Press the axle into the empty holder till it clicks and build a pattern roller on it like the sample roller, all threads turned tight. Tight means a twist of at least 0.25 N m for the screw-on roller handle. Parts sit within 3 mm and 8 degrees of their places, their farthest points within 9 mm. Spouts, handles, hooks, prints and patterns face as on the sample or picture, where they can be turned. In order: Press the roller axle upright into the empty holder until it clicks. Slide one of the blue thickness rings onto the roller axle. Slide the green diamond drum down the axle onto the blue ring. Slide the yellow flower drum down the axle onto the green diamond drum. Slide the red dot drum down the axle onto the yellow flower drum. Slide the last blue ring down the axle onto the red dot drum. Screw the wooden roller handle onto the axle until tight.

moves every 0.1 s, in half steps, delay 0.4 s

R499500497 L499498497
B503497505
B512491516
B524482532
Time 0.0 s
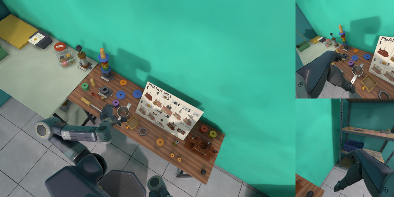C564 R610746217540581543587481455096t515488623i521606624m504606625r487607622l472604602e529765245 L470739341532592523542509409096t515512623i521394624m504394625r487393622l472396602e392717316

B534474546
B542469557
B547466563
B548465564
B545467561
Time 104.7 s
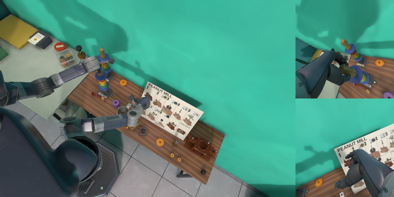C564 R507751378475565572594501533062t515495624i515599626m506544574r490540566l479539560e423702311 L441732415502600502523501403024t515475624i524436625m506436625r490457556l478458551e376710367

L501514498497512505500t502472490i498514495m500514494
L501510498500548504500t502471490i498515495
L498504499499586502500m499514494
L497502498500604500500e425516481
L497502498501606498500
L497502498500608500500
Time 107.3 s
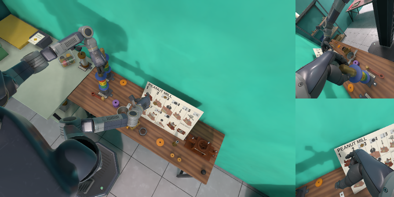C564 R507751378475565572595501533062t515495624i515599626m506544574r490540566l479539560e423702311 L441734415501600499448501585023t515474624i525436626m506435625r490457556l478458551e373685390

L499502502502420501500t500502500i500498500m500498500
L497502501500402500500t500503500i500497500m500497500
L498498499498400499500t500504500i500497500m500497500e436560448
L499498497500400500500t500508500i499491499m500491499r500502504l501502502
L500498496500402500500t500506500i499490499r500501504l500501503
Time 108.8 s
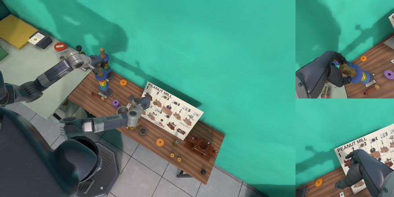C564 R507751378475565572594501533062t515495624i515599626m506544574r490540566l479539560e423702311 L441735415501600500461500408043t515482624i523424625m506424625r490459565l478461559e363713363

L499500497499400502500
L499500497499404502500
L501512494499426502500
L501528494500448500500
L499536497500460500500
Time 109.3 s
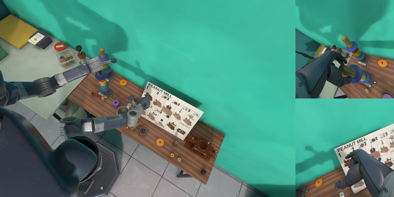C564 R507751378475565572595501533062t515495624i515599626m506544574r490540566l479539560e423702311 L441735415500600500551500414043t515482624i524424625m506424625r490459566l479461559e384707368

L499534497500464500500
L499528497500468500500
L499522497500476500500
L499512497500488500500
hold
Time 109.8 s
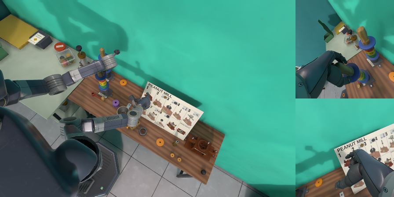C564 R507751378475565572595501533062t515495624i515599626m506544574r490540566l479539560e423702311 L441742415499600499587500451043t515482624i524424625m506424625r490459566l479461559e396701367

hold
hold
hold
hold
L496498500
hold
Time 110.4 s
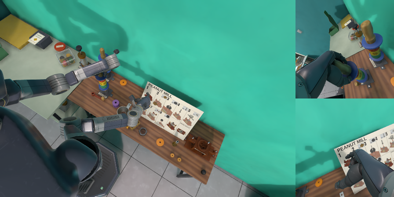C564 R507751378475565572594501533062t515495624i515599626m506544574r490540566l479539560e423702311 L442745415499600499592500461043t515482624i524424625m506424625r490459566l479461559e399700367

hold
L499500497
hold
Lt500492500i500508500m500509500
L499498497500504500500t500497500i500502500m500502500
L498498499501530498500t501488498i500506499m500506498r500500498l500499499
